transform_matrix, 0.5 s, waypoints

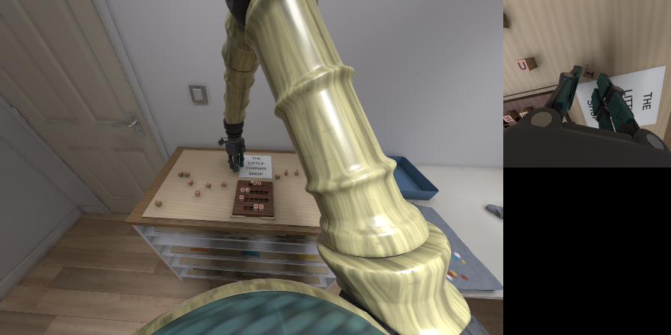R 764 -207 66, -1 0 -100, 56 -83 -1, 30. Head -22 41. Camera 128 -32 620, 70 -28 -66, -37 -93 0
matrix: 0.826 0.563 -0.006 0.764 0.563 -0.826 0.003 -0.207 -0.004 -0.006 -1.000 0.066; gripper: 0.030
head: -0.384 0.718

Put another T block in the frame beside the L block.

matrix: 0.826 0.564 -0.006 0.764 0.564 -0.826 0.003 -0.207 -0.003 -0.006 -1.000 0.049
head: -0.381 0.718
